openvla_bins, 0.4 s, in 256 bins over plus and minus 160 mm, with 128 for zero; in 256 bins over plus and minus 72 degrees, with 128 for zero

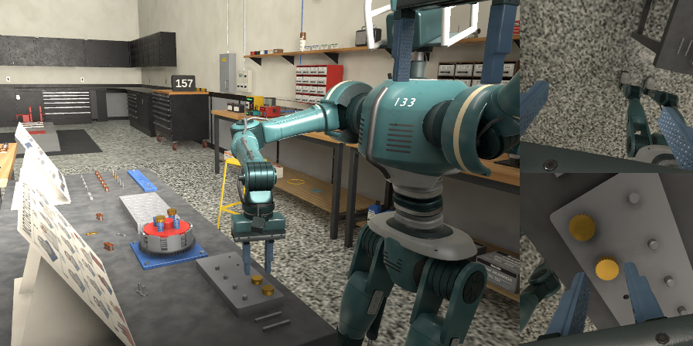R -5 209 905, -1 97 24, -97 4 -22, 35. L 206 -115 464, -1 97 23, -46 -21 86, 110. Base. Camera 1355, 1 -97 -23

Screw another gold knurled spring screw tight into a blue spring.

127 137 130 128 128 128 82 128 128 128 128 128 128 255 128 128 128
